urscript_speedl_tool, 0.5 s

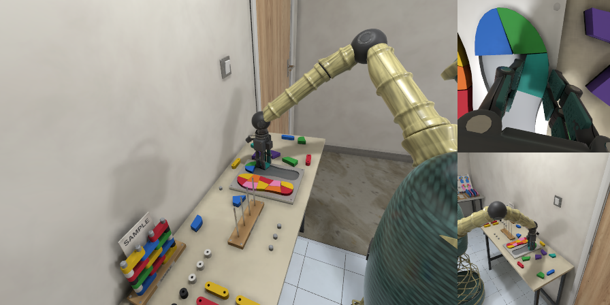R 95 688 969, 1 100 -1, 65 0 76, 39. Base. Camera 730, -7 53 84, 99 12 0

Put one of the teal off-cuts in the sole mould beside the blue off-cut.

speedl(in_tool([0.001, 0.000, 0.004, 0.00, 0.00, 0.00]), a=5)
rq_move(131)
set_base([0.000, 0.000, 0.000])
